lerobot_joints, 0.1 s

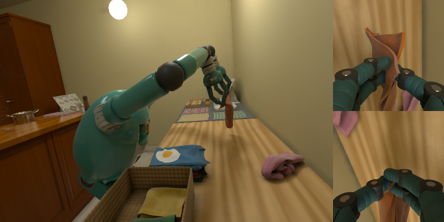R joints 140 48 -72 88 95 -96 -97, 562 -23 1012, 30 3 -95, -94 20 -29, 0, tips 0 -5 145, 12 2 145, -12 8 147. L joints 152 64 -93 88 -74 88 45, 592 147 1035, 31 0 -95, 94 -18 30, 0, tips 0 10 146, 12 -5 148, -12 -6 148. Torso joints 322. Base. Camera 512 -887 1156, -24 95 -18, 97 22 -12
{"right_j1.pos": 139.6, "right_j2.pos": 48.1, "right_j3.pos": -72.0, "right_j4.pos": 88.0, "right_j5.pos": 95.5, "right_j6.pos": -96.5, "right_j7.pos": -97.0, "right_grip.pos": 0, "right_thumb_x.pos": 0.0, "right_thumb_y.pos": -4.5, "right_thumb_z.pos": 145.4, "right_index_x.pos": 11.5, "right_index_y.pos": 1.9, "right_index_z.pos": 144.8, "right_middle_x.pos": -11.5, "right_middle_y.pos": 7.6, "right_middle_z.pos": 146.6, "left_j1.pos": 152.1, "left_j2.pos": 64.2, "left_j3.pos": -93.3, "left_j4.pos": 88.3, "left_j5.pos": -74.0, "left_j6.pos": 87.7, "left_j7.pos": 44.8, "left_grip.pos": 0, "left_thumb_x.pos": 0.0, "left_thumb_y.pos": 9.9, "left_thumb_z.pos": 146.3, "left_index_x.pos": 11.5, "left_index_y.pos": -5.0, "left_index_z.pos": 147.6, "left_middle_x.pos": -11.5, "left_middle_y.pos": -5.7, "left_middle_z.pos": 148.1, "t1.pos": 321.5, "forward.pos": 0.0, "left.pos": 0.0, "turn_left.pos": 0.0}

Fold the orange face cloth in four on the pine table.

{"right_j1.pos": 137.9, "right_j2.pos": 48.9, "right_j3.pos": -71.3, "right_j4.pos": 92.0, "right_j5.pos": 96.9, "right_j6.pos": -95.5, "right_j7.pos": -88.1, "right_grip.pos": 0, "right_thumb_x.pos": 0.0, "right_thumb_y.pos": 11.5, "right_thumb_z.pos": 136.7, "right_index_x.pos": 11.5, "right_index_y.pos": -5.8, "right_index_z.pos": 141.1, "right_middle_x.pos": -11.5, "right_middle_y.pos": -5.6, "right_middle_z.pos": 141.0, "left_j1.pos": 151.6, "left_j2.pos": 63.0, "left_j3.pos": -92.6, "left_j4.pos": 87.0, "left_j5.pos": -72.7, "left_j6.pos": 89.2, "left_j7.pos": 40.3, "left_grip.pos": 0, "left_thumb_x.pos": 0.0, "left_thumb_y.pos": -10.0, "left_thumb_z.pos": 136.4, "left_index_x.pos": 11.5, "left_index_y.pos": 10.0, "left_index_z.pos": 140.2, "left_middle_x.pos": -11.5, "left_middle_y.pos": 10.3, "left_middle_z.pos": 139.7, "t1.pos": 321.5, "forward.pos": 0.0, "left.pos": -0.2, "turn_left.pos": 0.0}
